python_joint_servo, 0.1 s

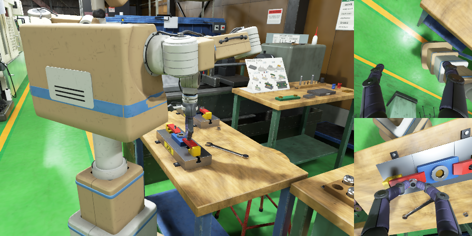R joints 98 23 -111 129 -71 -6 157, 270 -184 98, 0 0 -100, 80 60 0, 11, tips 0 -14 145, 0 14 145. L joints 129 61 -122 118 -84 17 -127, 324 400 220, 0 0 -100, 0 -100 0, 126, tips 0 75 146, 0 -74 147. Torso joints 582. Base. Camera -553 -601 520, 81 47 -35, 50 -86 1
right.servo_j([1.707, 0.405, -1.946, 2.255, -1.242, -0.108, 2.737])
right.gripper.move(0.011)
right.move_thumb(0.000, -0.014, 0.145)
right.move_index(0.000, 0.014, 0.145)
left.servo_j([2.250, 1.061, -2.124, 2.053, -1.471, 0.296, -2.223])
left.gripper.move(0.126)
left.move_thumb(0.000, 0.075, 0.146)
left.move_index(0.000, -0.074, 0.147)
torso.move(0.582)
base.move(0.000, 0.000, 0.000)

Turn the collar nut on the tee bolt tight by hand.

right.servo_j([1.711, 0.404, -1.943, 2.258, -1.244, -0.102, 2.715])
right.gripper.move(0.000)
right.move_thumb(0.000, -0.013, 0.144)
right.move_index(0.000, 0.011, 0.144)
